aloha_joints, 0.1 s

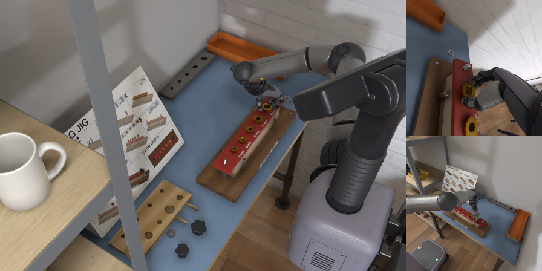R joints 142 67 12 95 87 93 -30, 367 -475 106, 1 0 -100, -70 -71 0, 30, tips 12 18 105, 20 61 105, 5 59 105, -8 36 48. Torso joints 808. Base. Camera 65 543 1113, 31 -59 -74, -88 -47 0
[2.481, 1.174, 0.211, 1.653, 1.521, 1.624, -0.532, 0.37, 0.012, 0.018, 0.105, 0.020, 0.061, 0.105, 0.005, 0.059, 0.105, -0.008, 0.036, 0.048, 0.808, 0.000, 0.000, 0.000]

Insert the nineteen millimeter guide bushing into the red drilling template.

[2.484, 1.175, 0.211, 1.654, 1.521, 1.625, -0.533, 0.40, 0.012, 0.016, 0.105, 0.020, 0.062, 0.105, 0.005, 0.061, 0.105, -0.008, 0.036, 0.048, 0.808, 0.000, 0.000, 0.000]
